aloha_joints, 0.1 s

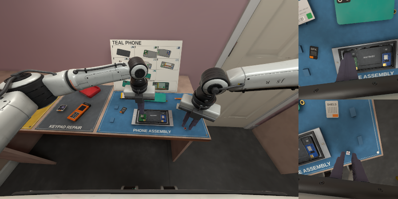R joints 112 43 -121 122 -85 68 -79, 372 -180 40, 1 0 -100, -47 -88 0, 21. L joints 81 18 -86 91 81 -91 69, 458 41 32, 1 0 -100, -5 -100 0, 0. Torso joints 347. Base. Head 0 48. Camera 145 0 472, 67 0 -74, 0 -100 0
[1.416, 0.321, -1.497, 1.586, 1.416, -1.595, 1.211, 0.00, 1.948, 0.758, -2.119, 2.128, -1.482, 1.191, -1.371, 0.16, 0.347, 0.000, 0.000, 0.000, 0.001, 0.838]

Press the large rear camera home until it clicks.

[1.386, 0.316, -1.518, 1.562, 1.399, -1.566, 1.194, 0.00, 1.946, 0.755, -2.117, 2.115, -1.473, 1.193, -1.384, 0.16, 0.346, 0.000, 0.000, 0.000, 0.002, 0.838]
